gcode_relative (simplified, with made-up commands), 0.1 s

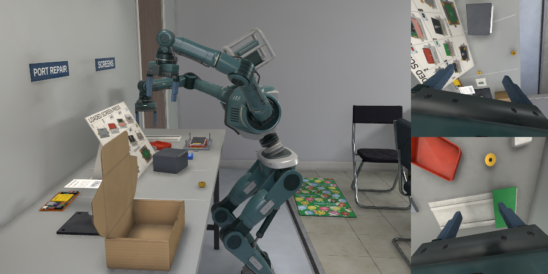R 548 -266 99, 0 0 -100, 99 -16 0, 83. L 493 375 332, 13 -2 -99, -72 69 -10, 110. Base. Camera 561 1782 504, -16 -96 -23, -99 17 -1

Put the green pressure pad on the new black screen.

T1 G91 G1 X16.9 Y-17.1 Z-3.4 A0.0 B-0.4 C-0.3 S82.6
